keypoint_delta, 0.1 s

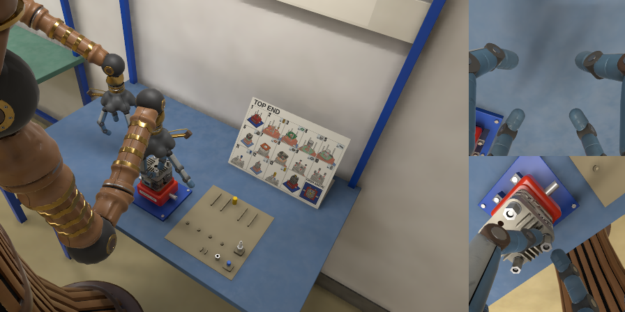R -186 918 858, 0 100 0, -49 0 -87, 22, tips 0 -21 179, 143 0 160, 0 21 179, -146 0 158. L -373 992 1160, 0 100 0, -63 0 78, 101, tips 0 60 179, 61 0 179, 0 -60 179, -60 0 179. Base. Camera 1108, 6 69 72, 100 -9 0

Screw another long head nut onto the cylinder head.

R500500500502501504497501496t500500500i504500496m500500500r500500500 L500500500503500497497500504t500500500i501500500m500500500r500500500 B500500500
